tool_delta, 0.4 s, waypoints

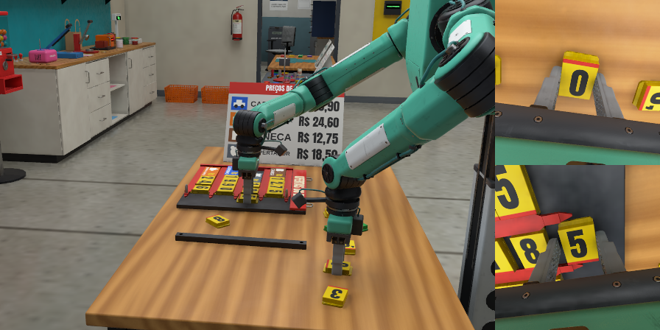R 10 515 1461, 0 100 1, -11 1 -99, 45. L 202 529 1069, 0 100 0, 25 0 97, 39. Base. Camera 1403, 0 28 96, 100 -1 0

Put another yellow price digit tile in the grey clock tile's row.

R498444490500500500501 L506505465500500500490 B500500500
